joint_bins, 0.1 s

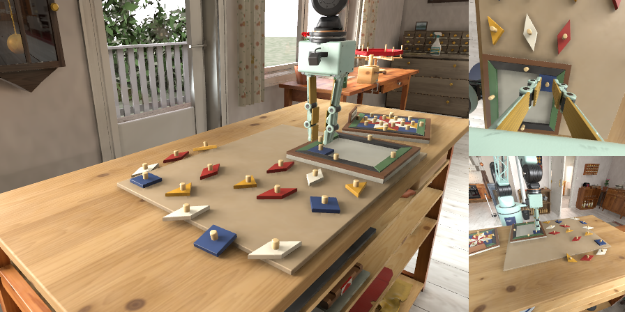R joints -25 31 121 0 28 -64, 607 266 912, 0 0 -100, 100 -2 0, 32. Torso joints 84. Camera 152 1123 1198, 63 -70 -35, -75 -67 -2

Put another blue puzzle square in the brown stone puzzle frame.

121 126 128 128 129 150 81 128
